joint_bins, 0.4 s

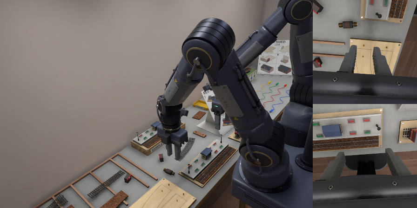R joints -70 37 -35 118 6 43 30, 312 2 166, 0 -1 -100, 6 -100 1, 73. L joints 16 16 9 124 -34 43 -70, 351 275 141, 0 0 -100, -100 -5 0, 29. Torso joints 484. Base. Camera -146 753 720, 68 -57 -46, -68 -73 -10

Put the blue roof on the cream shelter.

done
